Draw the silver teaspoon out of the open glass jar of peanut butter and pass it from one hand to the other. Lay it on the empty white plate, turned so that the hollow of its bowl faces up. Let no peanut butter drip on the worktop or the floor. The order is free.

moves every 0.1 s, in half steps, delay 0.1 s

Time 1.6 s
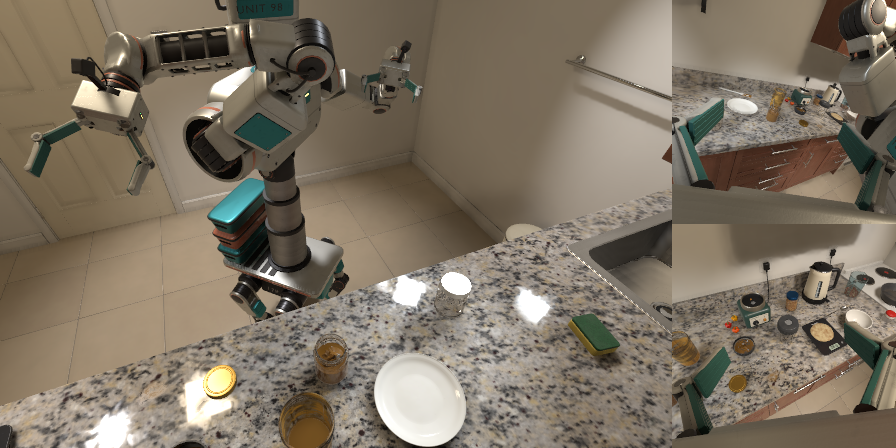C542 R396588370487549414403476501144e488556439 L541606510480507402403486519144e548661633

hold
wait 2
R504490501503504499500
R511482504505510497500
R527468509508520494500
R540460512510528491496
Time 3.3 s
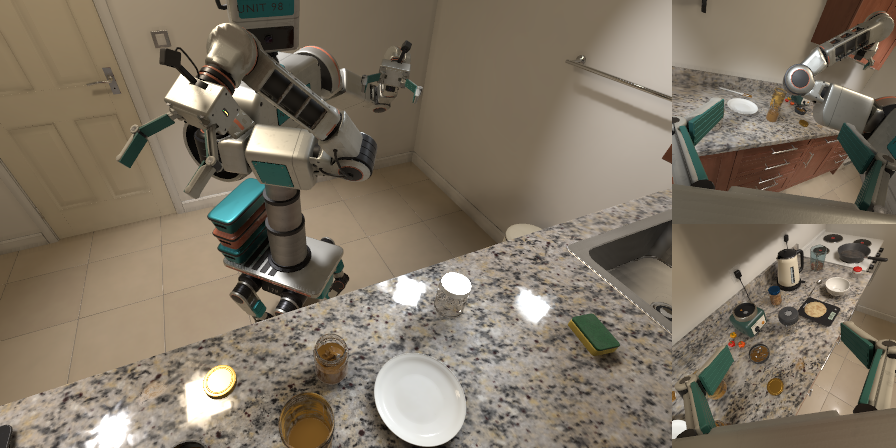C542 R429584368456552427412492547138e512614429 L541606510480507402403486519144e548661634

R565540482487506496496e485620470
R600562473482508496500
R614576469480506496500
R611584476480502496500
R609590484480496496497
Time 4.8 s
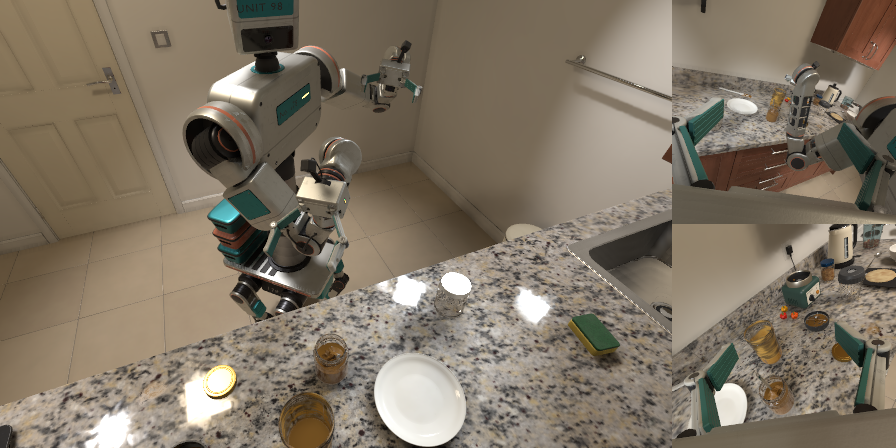C542 R487637370471536411406508534127e477692446 L541606510480507402403486519144e548661634

R564628522516482503500
R557632519518484504500e426544507
R547630516518486504500
R539624511518488504497
R529604508515490505497e453522503
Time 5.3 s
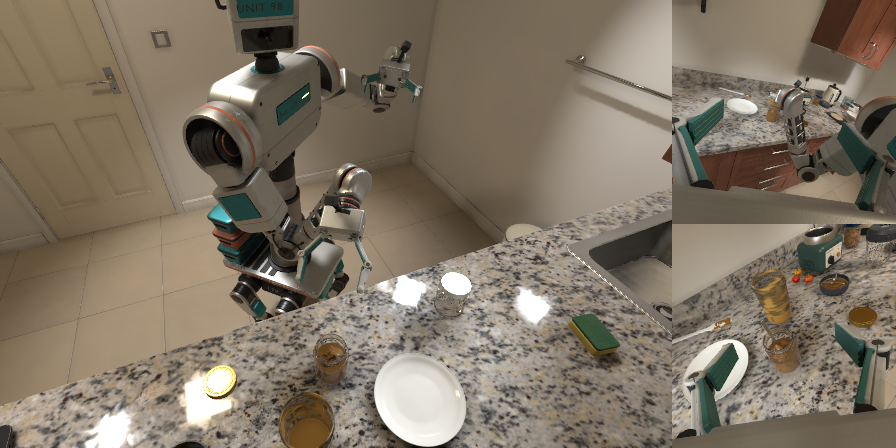C542 R500663374480545413403503523127e462701448 L541606510480507402403486519144e548661634

R520576504511494504500
R511546504508496503500
R506522502
hold
hold
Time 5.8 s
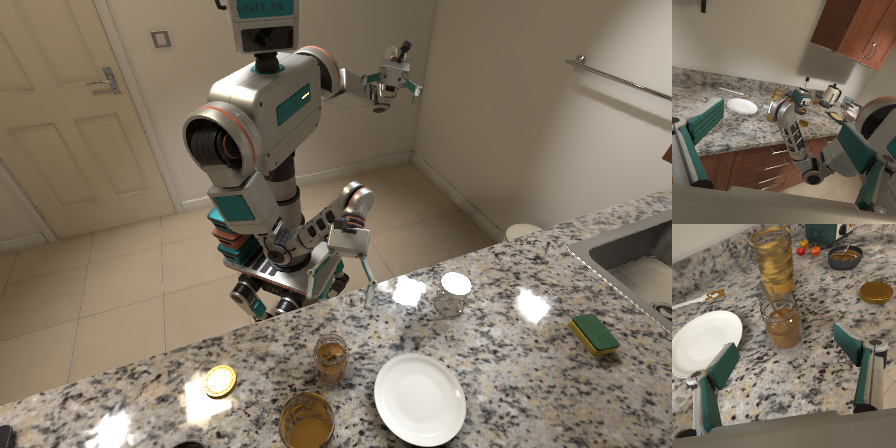C542 R503676375482550415402499520124e458703448 L541606510480507402403486519144e548661634

hold
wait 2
R499506491
R497514478501500498497
R494532456e472506465
R490544435500500500495e458508448
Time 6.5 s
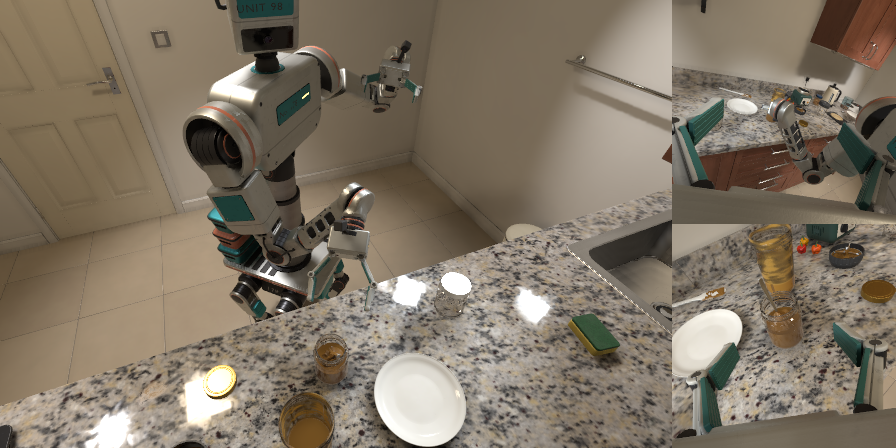C542 R503677373483550415402500520124e456704445 L541606510480507402403486519144e548661634

R490556425
R488560418500500500496
R487562420
R487558426501498498497
R489552437501498498500
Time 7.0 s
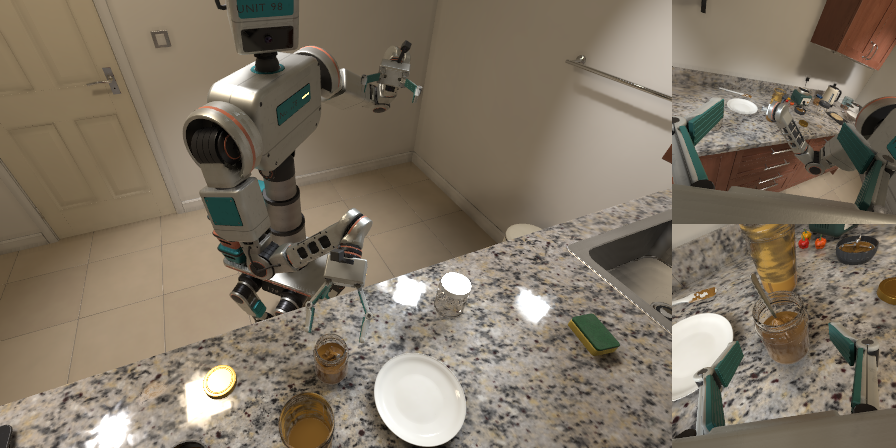C542 R501689357482550415402499520112e443704428 L541606510480507402403486519144e548661634

R490544448
R493534459
R494524473
R497512484
hold
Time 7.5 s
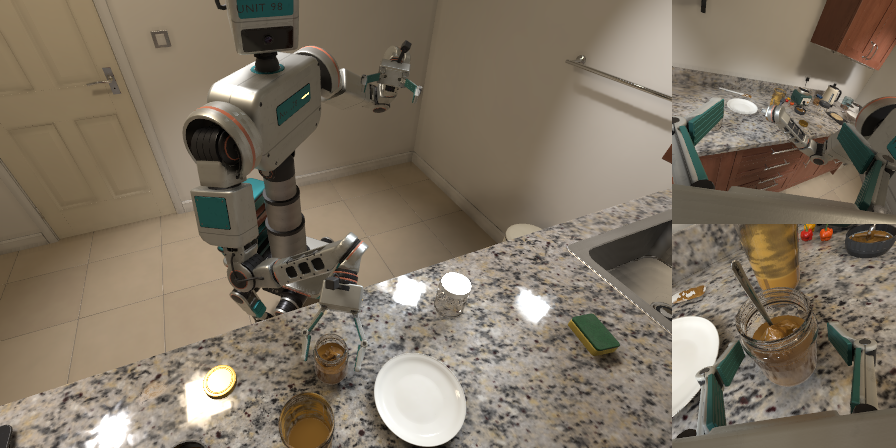C542 R499697348483550415402500520112e436702419 L541606510480507402403486519144e548661634

hold
R500500500500500500460
R500500500500500500460
R500500500500500500460
hold
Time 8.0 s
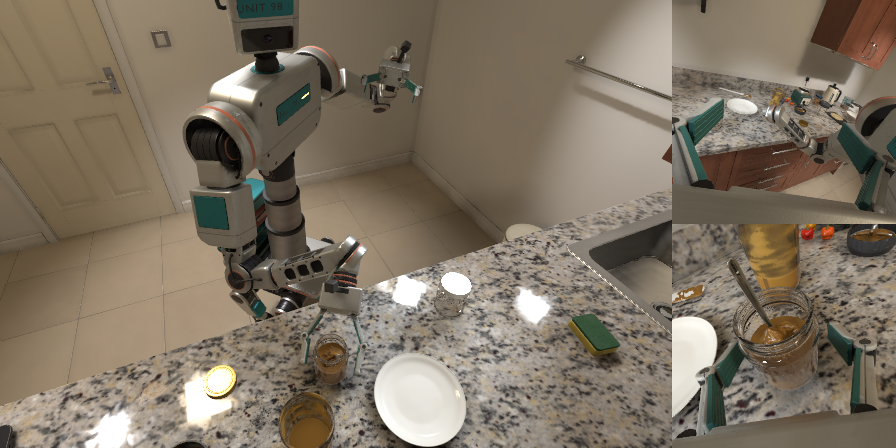C542 R499697347483550415402500519105e435702419 L541606510480507402403486519144e548661634

R500500500500500500460
R500500500500500500490
R500500500500500500490
R500500500500500500490
hold
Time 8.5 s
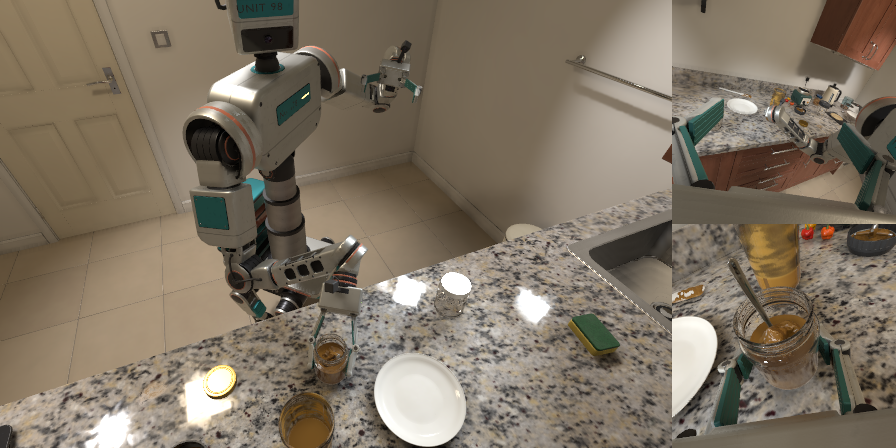C542 R499697347483550415402500519076e435702419 L541606510480507402403486519144e548661634

hold
hold
R501494503
R503486505500498500500
R508472509500496500500
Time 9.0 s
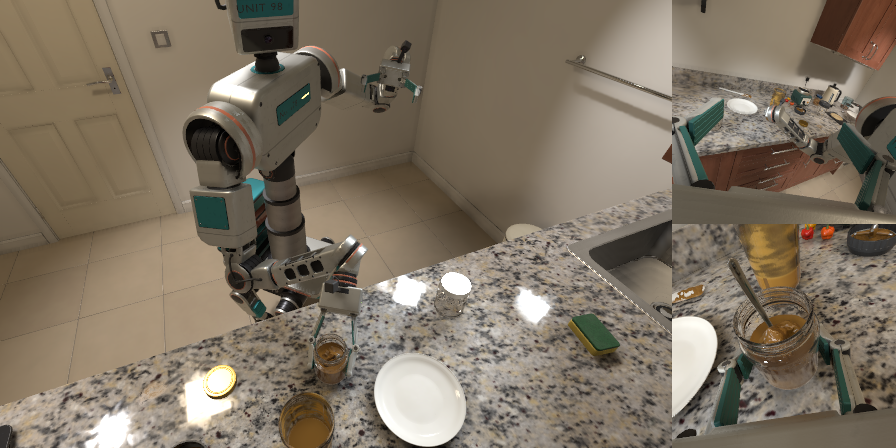C542 R499697347483550415402500519075e436702419 L541606510480507402403486519144e548661634

R511456512500492500500
R518444521500488500500e525498508
R528436530500484500500e528498510 L500500500502500501496
R539440541498478499500e526500511 L503506491504498501500
R550450551498472499500e521500511 L508512477506496502485
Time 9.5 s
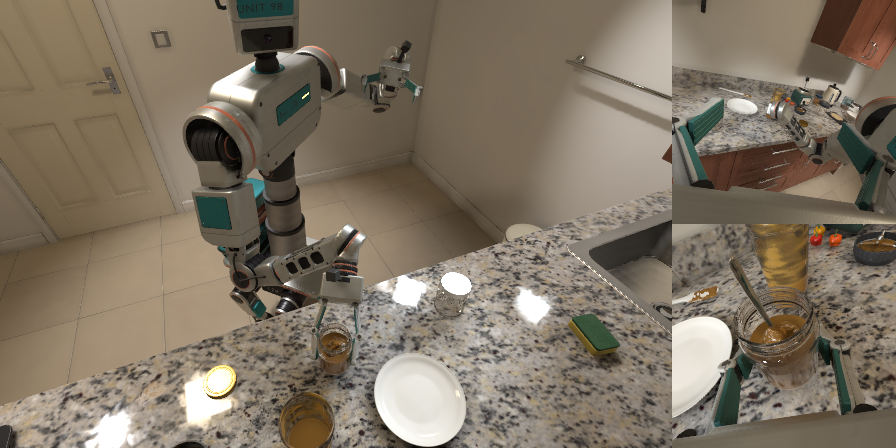C542 R502688351490551414401500512075e440702421 L541606510480507402403486519144e549660633

R562466561498466499500 L512526451509494503500
R570478568500460500500 L518538428516492503484
R576488576500456500500 L523548406522488503500
R579494579500454500500 L529556394526486505485
R579498586500452500500 L530558386528484505500
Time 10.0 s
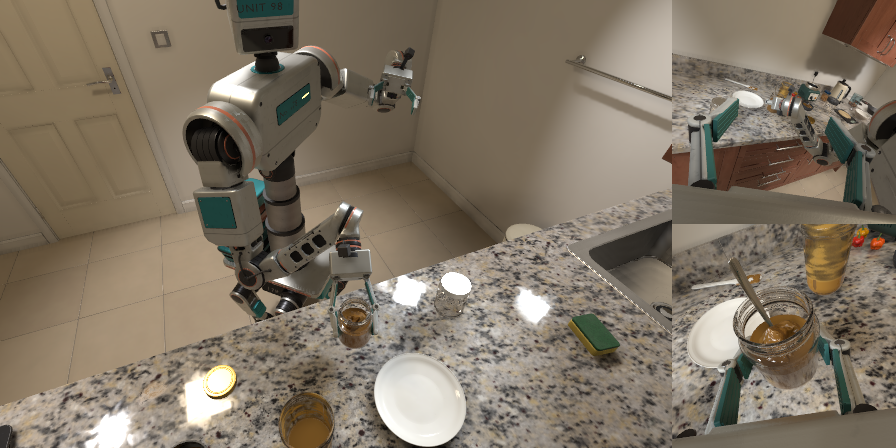C542 R516682364513550414401500485075e441702422 L544612497485517403402482512112e557656623

R578498588500452500500e490496486 L531562384528484505485
R575498591500452500500e492496487 L531560384528484503500
R575496591501452498500 L531562384528484503485
R572498594501452498500 L531562384528484503500
R571496596501452498500 L531562384528484505485
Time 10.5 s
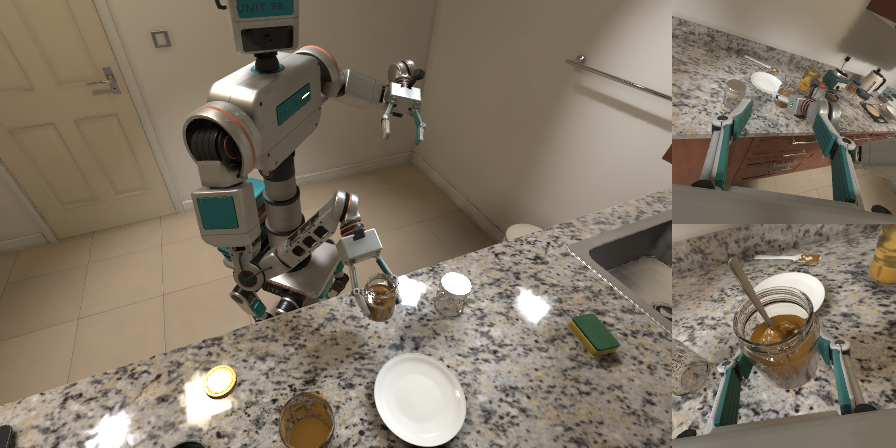C542 R532682382541550423412500453075e441701421 L550625473494535407402478498074e566650599

R568498599500450500500 L531560384528484505500
R566496598500452500500 L531560384528484505485
R562498599500452500500 L531560384528484503500
R557496595503454499500e506498496 L530560386528484503488
R550496584503460499500e506498494 L528558393527484503500
